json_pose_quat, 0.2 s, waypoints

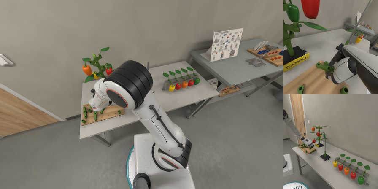R 511 330 78, 29 16 -94, 57 -82 4, 10, tips 22 44 176, 22 88 178, 10 64 89, -14 61 80, -31 59 72. Base. Camera 15 151 801, 60 -6 -80, -9 -100 0
{"arm": {"position": [0.511, 0.330, 0.078], "rotation": [0.033, -0.939, -0.299, -0.166], "gripper": 0.010, "thumb": [0.022, 0.044, 0.176], "index": [0.022, 0.088, 0.178], "middle": [0.010, 0.064, 0.089], "ring": [-0.014, 0.061, 0.080], "little": [-0.031, 0.059, 0.072]}, "base": [0.000, 0.000, 0.000]}

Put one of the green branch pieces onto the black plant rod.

{"arm": {"position": [0.510, 0.310, 0.118], "rotation": [0.040, -0.939, -0.301, -0.165], "gripper": 0.000, "thumb": [0.023, 0.056, 0.173], "index": [0.024, 0.076, 0.175], "middle": [0.009, 0.064, 0.089], "ring": [-0.014, 0.061, 0.079], "little": [-0.030, 0.059, 0.074]}}
